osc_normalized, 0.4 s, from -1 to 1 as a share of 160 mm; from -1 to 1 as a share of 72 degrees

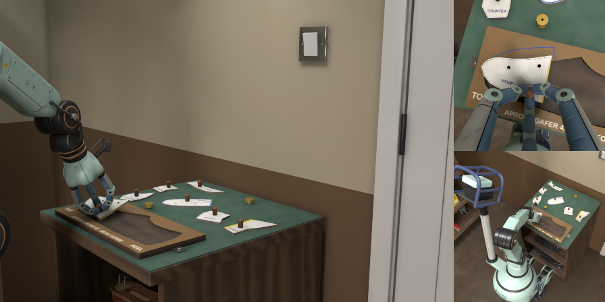R 307 86 39, 42 12 -90, -24 -94 -24, 9, tips 0 -13 147, 11 7 146, -11 7 146. Base. Camera -320 -1043 414, 67 72 -19, 73 -68 0

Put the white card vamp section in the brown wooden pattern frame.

[-0.032, 0.006, 0.109, -0.043, 0.132, 0.032, 1.00, 0.000, 0.000, 0.000, 0.006, 0.002, 0.008, 0.000, 0.000, 0.000, 0.000, 0.000, 0.000]
